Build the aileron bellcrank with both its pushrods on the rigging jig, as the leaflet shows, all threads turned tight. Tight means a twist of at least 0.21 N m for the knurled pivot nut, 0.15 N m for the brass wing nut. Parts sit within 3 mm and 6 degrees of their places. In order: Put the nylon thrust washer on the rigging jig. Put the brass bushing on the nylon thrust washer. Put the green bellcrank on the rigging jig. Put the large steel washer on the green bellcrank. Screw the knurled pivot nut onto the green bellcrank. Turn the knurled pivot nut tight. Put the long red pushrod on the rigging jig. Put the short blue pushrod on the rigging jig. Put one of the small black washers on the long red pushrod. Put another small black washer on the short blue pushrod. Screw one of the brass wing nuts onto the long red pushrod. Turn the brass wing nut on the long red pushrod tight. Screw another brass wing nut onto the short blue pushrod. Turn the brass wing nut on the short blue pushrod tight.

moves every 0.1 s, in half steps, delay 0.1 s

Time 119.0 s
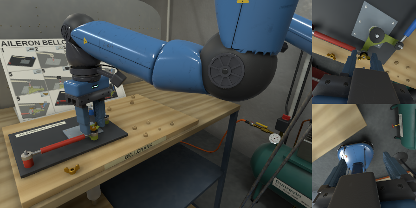C521 R596542429500600500594500535094e627506359 L459556360500600500546500589037e525506316

L501498502500388500500
L500500500500390500500
L500500500500390500500
L502500499500388500500
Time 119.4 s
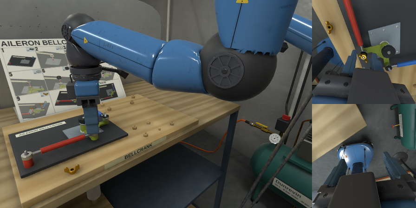C521 R596542429500600500594500535094e627506359 L459556361500600500463500593037e525506316

L500500500500388500500
L500500500500396500463
L500498500500436500500
hold
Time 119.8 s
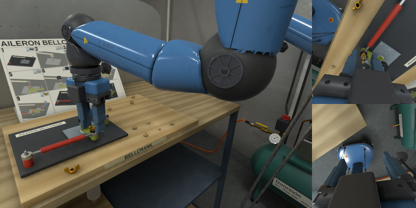C521 R596542429500600500594500535094e627506359 L459556361500600500408500539037e525506316

hold
L500500500500500500500
hold
hold
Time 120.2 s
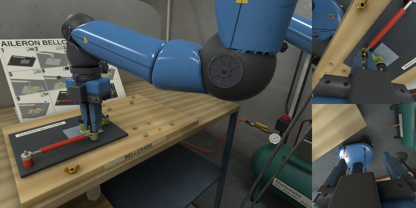C521 R596542429500600500594500535094e627506359 L459556361500600500407500536013e525506316

hold
L500500500500508500500
L500500500500548500500
L500500500500590500500
L500500500500608500500
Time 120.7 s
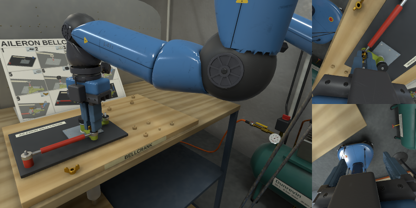C521 R596542429500600500594500535094e627506359 L459556361500600500414500550013e525506316

L500500500500610500500
L500500500502610499500
L500500500502612499500
L500500500500612500500
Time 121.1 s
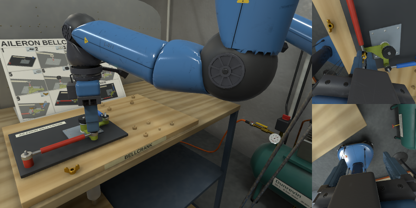C521 R596542429500600500594500535094e627506359 L459556360500600500479500598013e525506316

L500500500500612500500
L500500500500612500500
L501500502500610500500
L501500502500610500500
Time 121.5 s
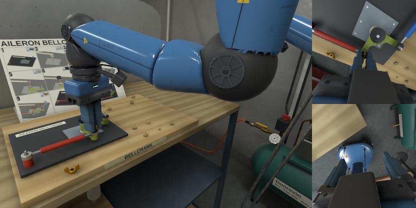C521 R596542429500600500594500535094e627506359 L459556360500600500561500579013e525506316

L500500500500612500500
L500500500500612500500
L500500500500612500500
L500500500500612500500
